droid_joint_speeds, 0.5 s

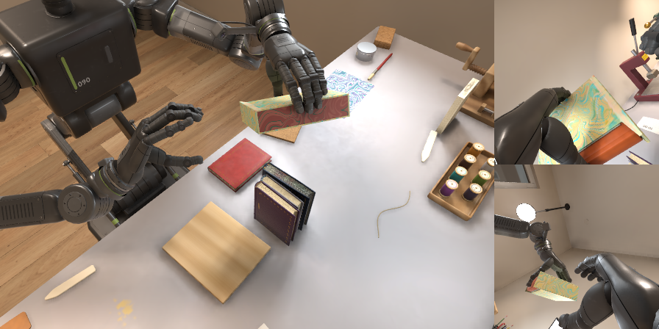R joints 85 45 -72 93 -151 -29 -146, 585 -43 1149, 57 81 -13, -26 33 91, 76, tips 15 1 124, 21 92 126, 4 92 125, -12 93 122, -28 94 107. L joints 81 25 -29 89 50 -64 6, 673 116 1166, 58 -30 -75, -63 41 -65, 96, tips 16 21 118, 21 -116 117, 4 -113 121, -13 -113 117, -28 -108 99. Torso joints 212. Camera 936 -276 1608, -42 44 -80, 73 69 0

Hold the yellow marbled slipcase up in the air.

[0.23, -0.08, -0.24, -0.33, -0.18, -0.53, -0.17, 0.21, 0.000, 0.000, 0.000, 0.000, 0.000, 0.000, 0.000, 0.000, 0.000, 0.000, 0.000, 0.000, 0.000, 0.000, 0.000, -0.17, -0.14, -0.05, 0.25, -0.38, 0.13, 0.29, 0.00, 0.000, 0.000, 0.000, 0.000, 0.000, 0.000, 0.000, 0.000, 0.000, 0.000, 0.000, 0.000, 0.000, 0.000, 0.000, 0.000]
